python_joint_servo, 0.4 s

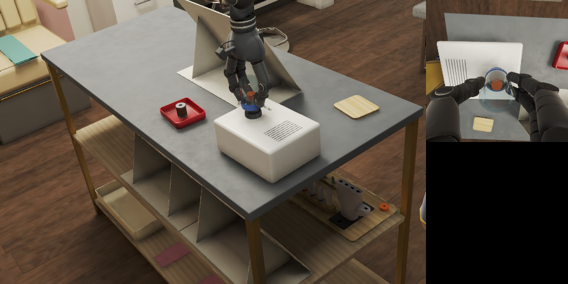R joints 125 7 -111 107 -64 29 -161, 639 136 160, 0 0 -100, 99 -16 -1, 41, tips 0 -34 176, 15 30 178, -15 29 178. Torso joints 590. Base. Camera -237 979 844, 65 -52 -55, -69 -72 -14
arm.servo_j([2.188, 0.128, -1.929, 1.867, -1.124, 0.507, -2.810])
arm.gripper.move(0.041)
arm.move_thumb(0.000, -0.034, 0.176)
arm.move_index(0.015, 0.030, 0.178)
arm.move_middle(-0.015, 0.029, 0.178)
torso.move(0.590)
base.move(0.000, 0.000, 0.000)

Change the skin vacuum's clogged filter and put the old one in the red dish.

arm.servo_j([2.171, 0.124, -1.939, 1.878, -1.112, 0.475, -2.815])
arm.gripper.move(0.027)
arm.move_thumb(0.000, -0.011, 0.168)
arm.move_index(0.015, 0.011, 0.172)
arm.move_middle(-0.015, 0.012, 0.172)
